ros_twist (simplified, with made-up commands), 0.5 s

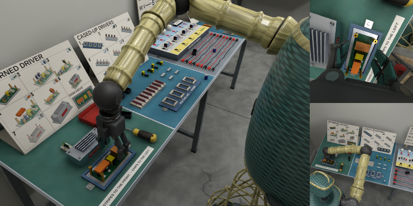R 586 216 67, 0 0 -100, -100 3 0, 71. Base. Camera 197 647 726, 37 -69 -62, -87 -49 3

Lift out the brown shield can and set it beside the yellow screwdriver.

twist: {linear: {x: 0.001, y: 0.000, z: -0.041}, angular: {x: 0.00, y: 0.00, z: 0.00}}
gripper: {position: 0.054}
cmd_vel: {linear: {x: 0.000, y: 0.000}, angular: {z: 0.000}}
